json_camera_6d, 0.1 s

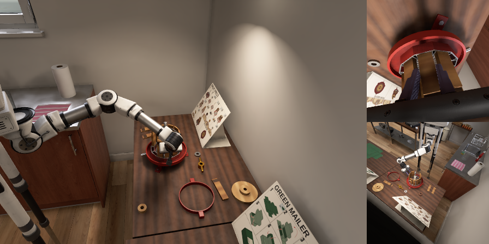R -83 161 1204, -18 34 92, -98 5 -21, 32. Base. Camera 1730, 2 -82 -57
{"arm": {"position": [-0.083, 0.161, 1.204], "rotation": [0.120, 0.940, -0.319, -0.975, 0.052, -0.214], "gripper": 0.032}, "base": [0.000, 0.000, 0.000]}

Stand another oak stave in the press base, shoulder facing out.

{"arm": {"position": [-0.083, 0.162, 1.205], "rotation": [0.120, 0.940, -0.320, -0.976, 0.052, -0.213], "gripper": 0.042}, "base": [0.000, 0.000, 0.000]}
